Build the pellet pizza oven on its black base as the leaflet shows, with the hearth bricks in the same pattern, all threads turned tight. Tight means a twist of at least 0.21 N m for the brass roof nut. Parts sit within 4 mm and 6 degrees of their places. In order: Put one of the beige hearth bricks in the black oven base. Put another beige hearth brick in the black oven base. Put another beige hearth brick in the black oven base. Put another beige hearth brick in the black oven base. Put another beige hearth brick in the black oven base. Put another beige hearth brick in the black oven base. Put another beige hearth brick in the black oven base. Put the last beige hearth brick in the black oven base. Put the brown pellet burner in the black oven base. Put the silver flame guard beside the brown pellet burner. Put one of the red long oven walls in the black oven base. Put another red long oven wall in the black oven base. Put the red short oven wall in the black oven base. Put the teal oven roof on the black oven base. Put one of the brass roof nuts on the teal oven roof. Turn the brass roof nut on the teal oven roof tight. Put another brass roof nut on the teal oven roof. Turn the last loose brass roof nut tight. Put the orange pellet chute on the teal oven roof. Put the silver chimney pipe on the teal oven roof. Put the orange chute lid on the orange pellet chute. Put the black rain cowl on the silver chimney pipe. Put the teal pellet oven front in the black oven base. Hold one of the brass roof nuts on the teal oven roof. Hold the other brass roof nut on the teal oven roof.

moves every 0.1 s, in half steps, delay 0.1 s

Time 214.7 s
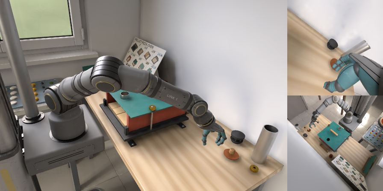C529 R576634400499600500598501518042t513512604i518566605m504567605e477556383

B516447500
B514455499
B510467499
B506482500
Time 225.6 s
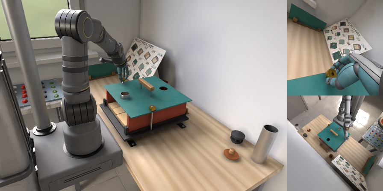C529 R475609494499600503534498594020t514522604i519555605m503553605e451526400

R500504500500536500500
R501502498500540500500
R502502501500542500500
R503502499500542500500
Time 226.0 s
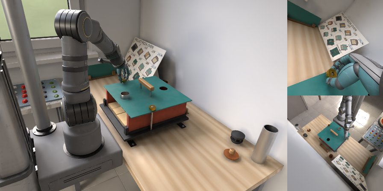C529 R475610494499600503551498586020t513522604i519556606m503554605e450526401

R503500499500544500500
R503500499500544500500
R502500501500544500500
R502502501500544500500
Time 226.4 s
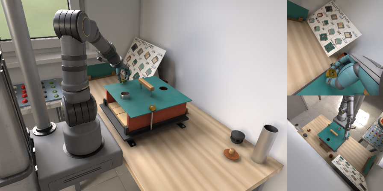C529 R475610494500600503569498572020t513522604i519555605m503554605e448527403

R502502501501544498500e474506524
R500502500501544498500
R500500500500542500500
R502500501500542500500
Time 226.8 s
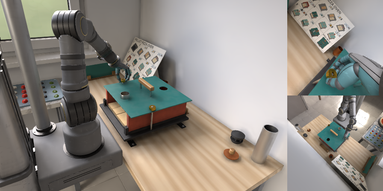C529 R475610494501600503584497554020t513522604i519555605m503554605e445528407

R503502499500542500500
R503502499500544500500
R502500501500544500500
R502502501500542500500
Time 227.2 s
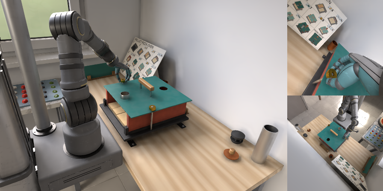C529 R475610494502600503594498533020t513522604i519555605m503553605e441530411

R502502501500530500500
hold
hold
hold
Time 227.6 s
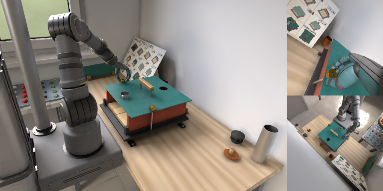C529 R475610494502600502598497518020t512522604i519555605m503554605e439531414

hold
Rt503512497i498491497m501497499
Rt501500500i500499500m500499500
Rt500499500i500501500m500501500
Rt500499500i501502500m500502500
Rt500499500i500502500m500502500
Rt500498500i500503500m500503500
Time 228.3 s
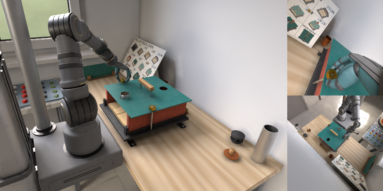C529 R475610494502600502598497518025t512519604i519557605m503556605e439531414

Rt501492500i500508500m500510500
Rt501490500i499510500m500513500
Rt500493500i499508500m500510500
Rt500497500
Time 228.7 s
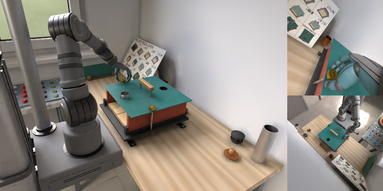C529 R475610494502600502598497518042t513512605i518566606m503566606e439531415

hold
hold
R501496498499500502500
R501494498498500504500
R501492498496500505500
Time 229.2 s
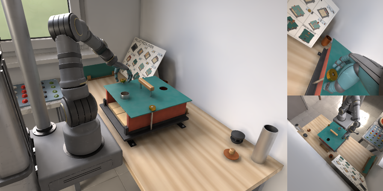C529 R475610494502600502598498518046t513510604i518568606m503569606e439531414

hold
hold
hold
hold
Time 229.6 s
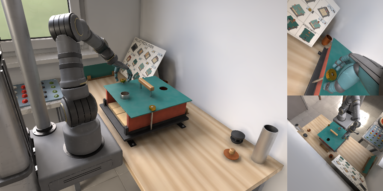C529 R475609494500600500598500518046t513510604i518568606m503569606e439531415

hold
hold
hold
R503498497
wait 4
R514500502
R524500504
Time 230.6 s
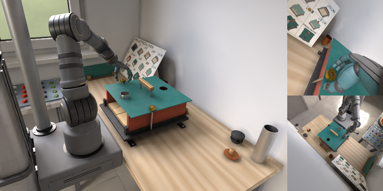C529 R475609494500600500598500518046t513510604i518568606m503569606e440531414

R530500511
R528500517
R524500519
R524498519
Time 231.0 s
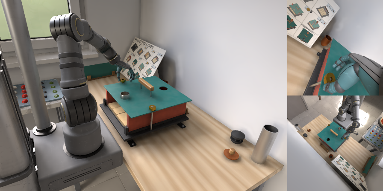C529 R479609495500600500598500518049t512507604i518568606m503569606e440532416

R528500515t502507500
R530498507t502509500
R532500497t500512500
R530500487t498513500
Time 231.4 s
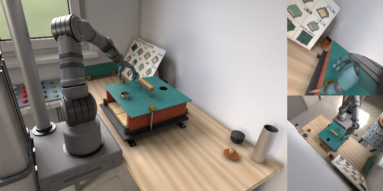C529 R481609498500600500598500518054t516502604i518568606m503569606e440533419

R525500478t495514500
R517500471t492512500
R506500468
R493500471t488500500
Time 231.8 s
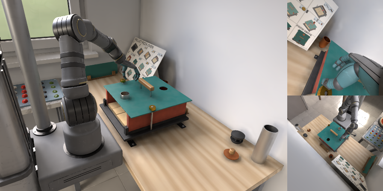C529 R486609496500600500599500517037t518519604i518568606m503569606e441532417

R484502477t490495500
R480500485t494493500
R477500492t497491500
R476500500t501491500
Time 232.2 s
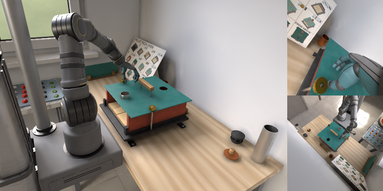C529 R483609492500600500598500518039t507517604i518568606m503569606e442530414

R478500510t503492500e483504508
R481500518t505492500
R489500524t506494501
R499500528t508496501
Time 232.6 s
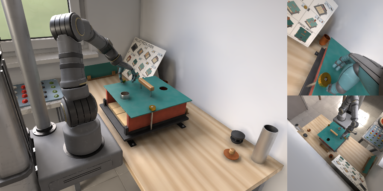C529 R480609493500600500598500518046t505510603i518568606m503569606e440531415

R508500526t509499501
R516500523t509503501
R524500515t508506501
R530498507t505508500
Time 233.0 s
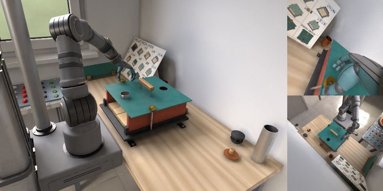C529 R480609497500600500598500518054t512502604i518568606m503569606e439533418

R530498496t503510500
R530498487t500511500
R525500478t497511500
R518500473t495510500
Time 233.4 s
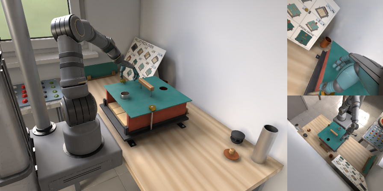C529 R484609497500600500598500518049t523507604i518568606m503569606e440533419

R509500469t490508500
R498500471t487502500
R486502476t487497500
R479502482t489492500
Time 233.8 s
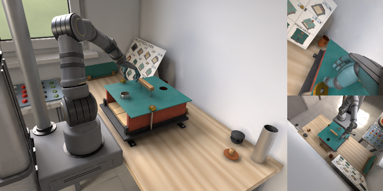C529 R485609494500600501598500517035t519521604i518568606m503569606e441531416

R475502491t492489501
R474500499t496487501
R475500511t500487501
R481500518t503489501
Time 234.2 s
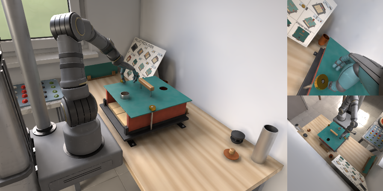C529 R482609492500600500598500518043t505513604i518568606m503569606e440531414

R490500522t505493500
R499500526t507497500
R509500524t507500500
R517500521t506503501
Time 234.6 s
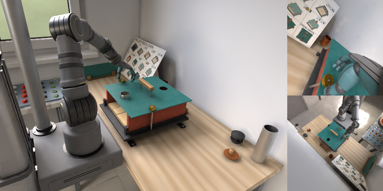C529 R479609495500600500598500518054t509502604i518568606m503569606e439532418

R525500513t505506501
R529500504t502508500
R528500495t501510500
R528500486t499512500
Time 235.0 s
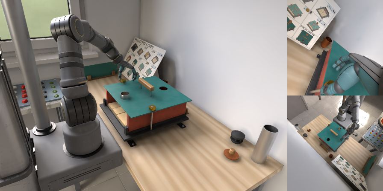C529 R482609498500600500598500518055t516501604i518568606m503569606e439533419

R525500478t496512500
R519500471t493512500
R510500467t489509500
R497500468t487504500
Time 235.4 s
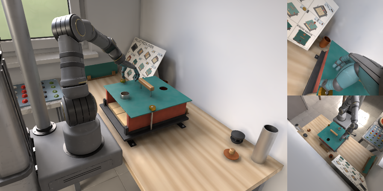C529 R485609496500600501599500517040t523516604i518568606m503569606e441532418

R485500474t488497500
R477502483t490493500
R475502491t493490500
R471502500t497488501
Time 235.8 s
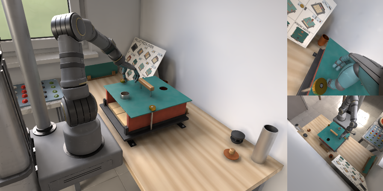C529 R484609492500600500598500517035t510521603i518568606m503569606e441531415

R472500509t501488501
R472500514t504489501
R471500511t506493501
R470500504t507497501
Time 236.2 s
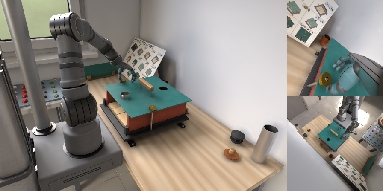C529 R480609493500600500598500518048t505508604i518568606m503569606e440531415

R477500498t504502500
Rt503504500
Rt501504500
hold
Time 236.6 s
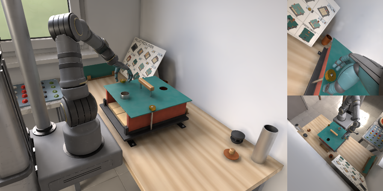C529 R475610494500600500598500518048t512508604i518568606m503569606e439531415

hold
R513498501
R524498504
R530500511
R528500517
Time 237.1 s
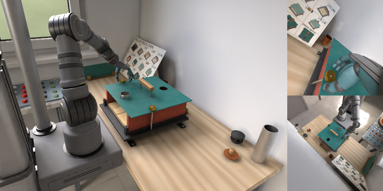C529 R477610494500600500598500518047t512509605i518568606m503569606e439531415

R524500519
R524500519t501504500
R529500513t501506500
R532500506t501509500
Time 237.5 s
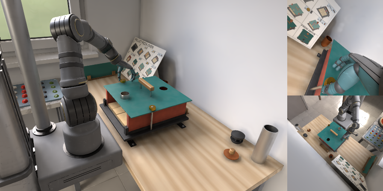C529 R480610497500600500598500518053t513503604i518568606m503569606e439532418

R532500497t500511500
R530500487t497513500
R525500478t494513500
R519500471t491512499
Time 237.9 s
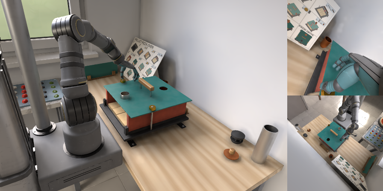C529 R484610498500600501598500518045t522511605i518568606m503569606e440533419

R508500466t490507499
R496500470t488500499
R485500476t490495500
R479502482t492492501
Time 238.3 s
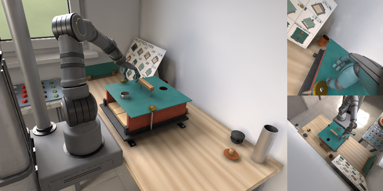C529 R485610493500600500598500518036t510520603i518568606m503569606e441531416

R477500492t496491501
R476500500t500490501
R478500510t503492500
R484500517t505494500
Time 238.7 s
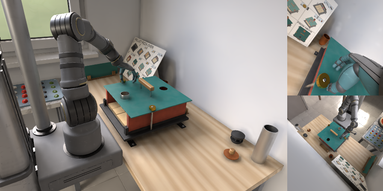C529 R481610492500600500598500518044t505512604i518568606m503569606e441531414

R492500523t507496501
R500500524t507499501
R509500524t508502501
R517500521t508505501
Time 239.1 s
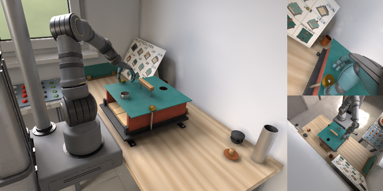C529 R479610495500600500598500518053t508503604i518568606m503569606e440532417

R526500516t507507500
R530498507t505509500
R532498497t502511500
R530498487t499511500
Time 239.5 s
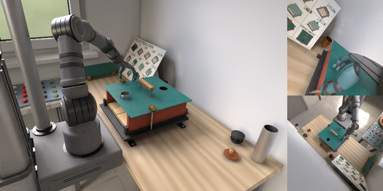C529 R482610498500600500598500518051t519505604i518568606m503569606e440533420

R525500478t496511500
R517500472
R508502468
R496502470t490500500
